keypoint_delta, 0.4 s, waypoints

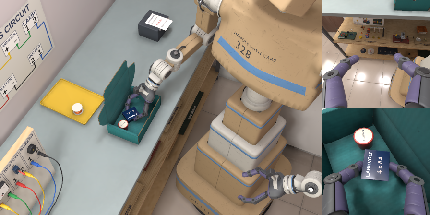R -128 1361 932, -54 74 -40, -59 0 81, 46, tips 0 -32 146, 0 31 146. L 281 1257 555, -80 56 22, 27 0 96, 70, tips 0 43 146, 0 -43 146. Base. Camera 1383, 0 82 58, 100 0 0

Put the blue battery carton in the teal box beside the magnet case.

R501502499502500495494500509t500495500i500505500 L500499500501501505499502496t500500500i500500500 B500500501
